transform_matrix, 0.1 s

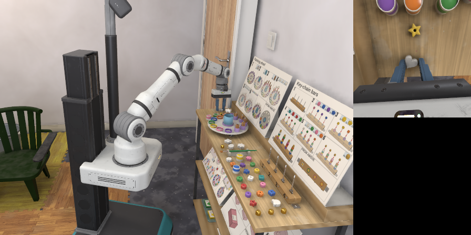R 460 576 14, 3 -11 -99, -93 -37 1, 29. Base. Camera 473 -1038 655, -16 90 -41, 98 18 2
matrix: 0.366 -0.930 0.029 0.460 -0.924 -0.367 -0.106 0.576 0.109 0.012 -0.994 0.014; gripper: 0.029
base: 0.000 0.000 0.000

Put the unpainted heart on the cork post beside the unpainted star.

matrix: 0.366 -0.930 0.030 0.460 -0.924 -0.367 -0.104 0.576 0.108 0.010 -0.994 0.010; gripper: 0.021
